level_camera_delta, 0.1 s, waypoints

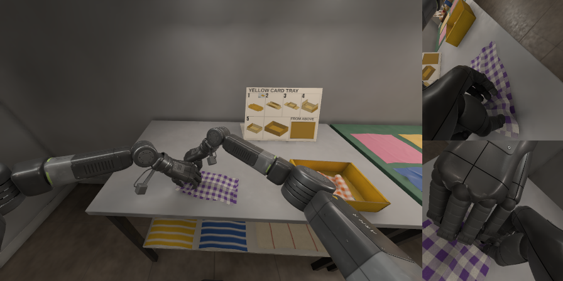R -77 504 411, 0 100 0, -100 0 7, 0, tips 16 38 125, 21 51 126, 5 47 125, -12 47 121, -28 49 109. L -93 490 333, 5 98 21, -99 3 10, 35, tips 15 -20 124, 21 -71 126, 4 -71 125, -13 -74 122, -27 -74 110. Base. Head 2 34. Camera 1360, 0 62 79, 100 0 0

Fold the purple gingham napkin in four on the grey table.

R500501500499500500500t504539479i498477489m500489493r500500500l500500500 L493499501500500501503t500501500i500497500m500497500r500500500l500498499 B500500500 E499500
